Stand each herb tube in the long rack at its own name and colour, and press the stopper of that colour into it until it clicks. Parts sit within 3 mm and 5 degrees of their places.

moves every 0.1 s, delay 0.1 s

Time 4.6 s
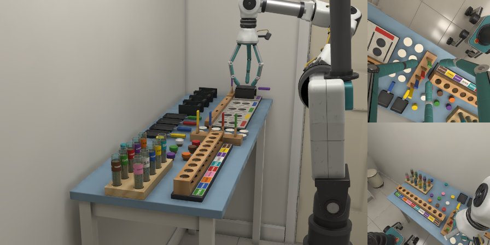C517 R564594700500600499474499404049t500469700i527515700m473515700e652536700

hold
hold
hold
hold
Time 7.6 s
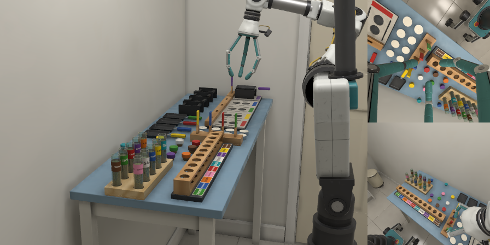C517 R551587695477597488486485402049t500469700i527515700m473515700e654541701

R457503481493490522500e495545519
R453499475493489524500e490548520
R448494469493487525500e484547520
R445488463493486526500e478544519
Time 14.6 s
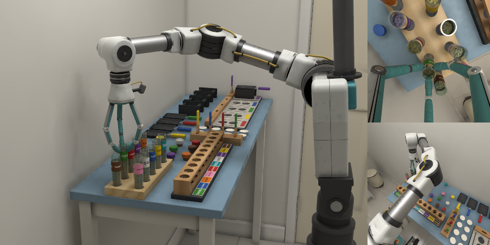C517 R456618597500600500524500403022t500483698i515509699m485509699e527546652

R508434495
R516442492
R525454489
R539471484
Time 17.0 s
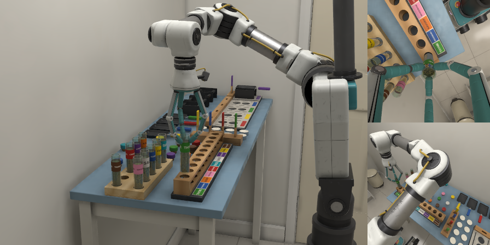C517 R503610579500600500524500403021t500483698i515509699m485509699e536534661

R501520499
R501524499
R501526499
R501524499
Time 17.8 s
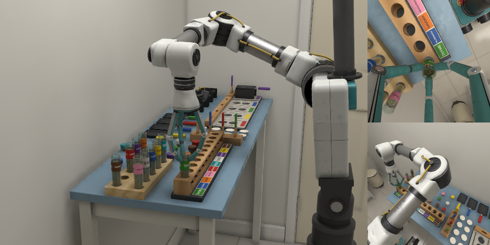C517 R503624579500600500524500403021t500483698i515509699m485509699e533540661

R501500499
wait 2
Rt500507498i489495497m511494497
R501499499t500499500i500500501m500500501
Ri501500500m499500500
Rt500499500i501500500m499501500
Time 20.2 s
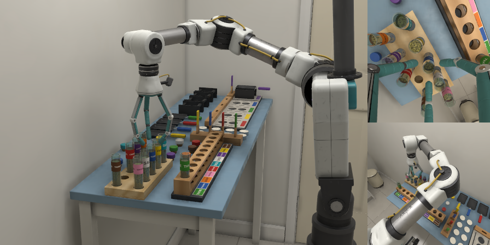C517 R476619605500600500524500403049t500469700i527515699m473515699e537544671

hold
R501512498t500503500i498499500m502499500
R501522498t500509500i493497500m507496500
R501523498t500512500i490495500m510494500
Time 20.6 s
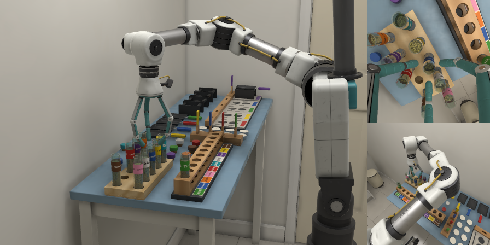C517 R476624605500600500524500403038t500476700i522513699m478513699e536546671

R500514499t500506500i491495500m510494500
Rt500505500i497498500m504498500
Ri497498500m503498500
Rt500506498i493496498m507496498
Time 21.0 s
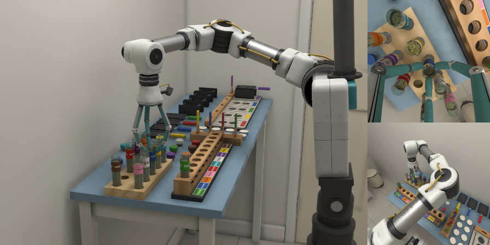C517 R476626605500600500524500403025t500481700i517510699m484510700e536547671

R501498499t500511496i485491495m515491495
R501491498t500516494i480488492m521488491
R502481498i480488492
R503464497m519490492
R506452496i479488491
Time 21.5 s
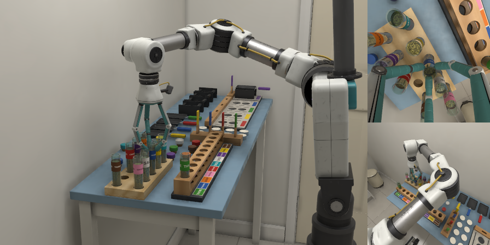C517 R476623605500600500524500403022t500483698i517510699m486508699e536545671

R514454492500502500500
R523466487
R536481480500503500500
R547491474500503500500e509486502
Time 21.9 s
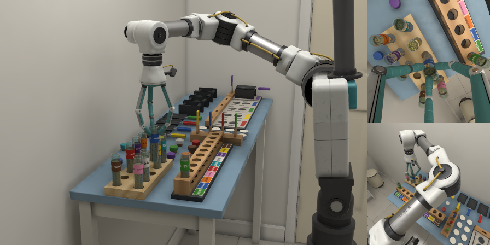C517 R482609602500600500522500403022t500483698i516510699m486509699e539539671

R555496470500503500500
R555498470500503500500
R546499475500503499500
R533499481500503499500
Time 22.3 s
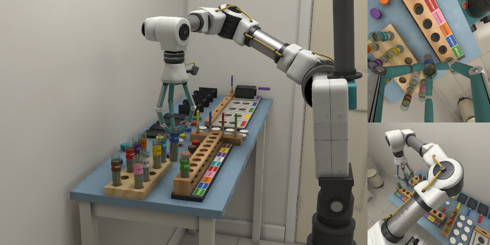C517 R499608593499600500519500402022t500483698i516510699m486509699e542534671

R519500488
hold
R503499498
hold
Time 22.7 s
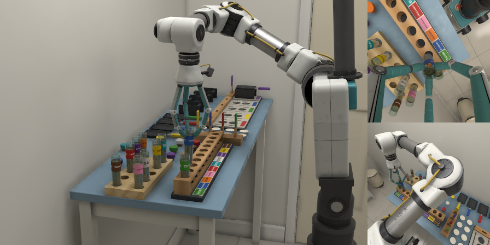C517 R506608590500600500516500401022t500483698i516510699m486509699e542533670

hold
R502503499
R502508499t500513496i480487492m519491493
R502512499
R501514499500501500500
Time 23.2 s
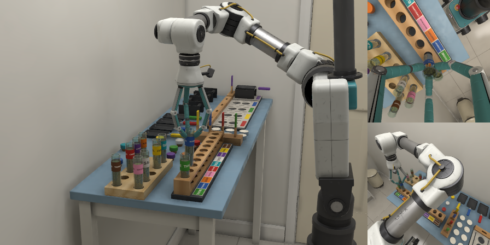C517 R506610590500600500517500401022t500483698i517510699m486509699e542534671

R501519499
R501525499
R501526499
R501524499
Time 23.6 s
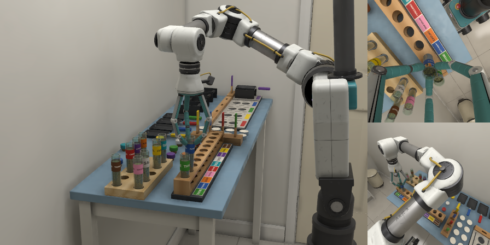C517 R506618590500600500516500401022t500483698i517510699m487509699e540537671

R501518498
R501512499
R501506498
hold
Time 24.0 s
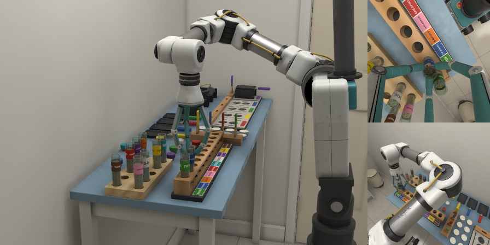C517 R506623590500600500516500401022t500483698i517510699m487509699e539540672

hold
R501501499t500507498i489494496m510496497
R501499499t500501500i500500501m500500501
Rt500499500i501500500m499500500
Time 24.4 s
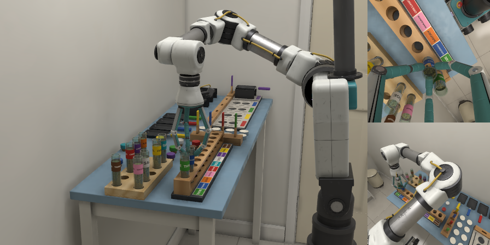C517 R506624590500600500516500401023t500483699i517510699m486509699e539540671

Rt500498500i501500500m499501500
Ri501501499m499501499
R501496499t500498500i502501500m498501500
R500489500t500491500i507504500m492504500
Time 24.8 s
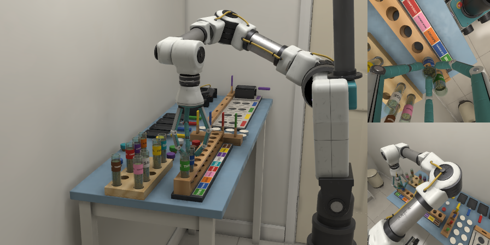C517 R506623590500600500516500401028t500480699i519511699m484510699e539540671

R498480502t500489500i508504500m490505500
R490472511500499500500
R481470523m496502500
R470478536500498500500
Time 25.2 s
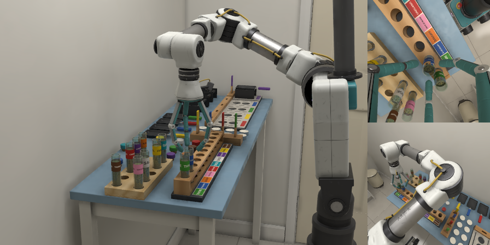C517 R504616592500600500516500401048t500469699i527515699m474515699e542537673

R462489546500498500500
R457497552501498500500e509511518
R455500554501498500500e508509515
R456502554501498501500e505511512
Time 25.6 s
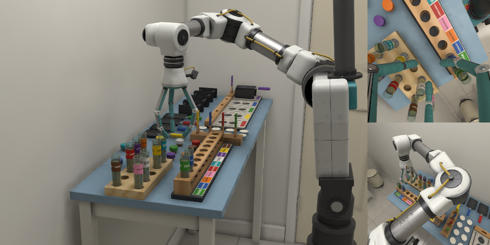C517 R491613608501600499519499402049t500469699i527516699m474515699e545540679

R457504554501498501500e503512510
R457507553501498501500
R459509550501497500500
R467512539
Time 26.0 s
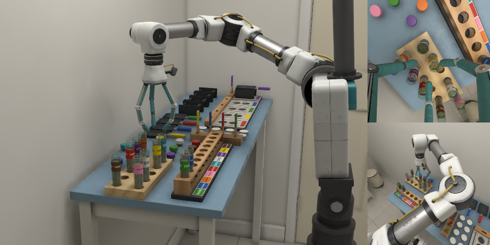C517 R475615627501600499521499402049t500469699i527516699m474515699e545545682

R478514526501498501500
R489510513
hold
hold
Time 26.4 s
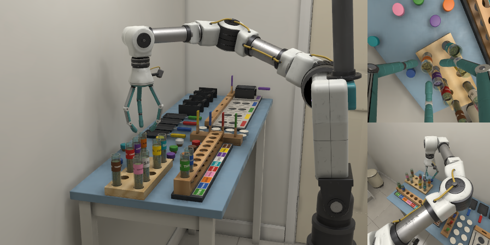C517 R467619636500600500523500403049t500469699i527516699m474515699e544548682

hold
R501499499500500500500
hold
hold
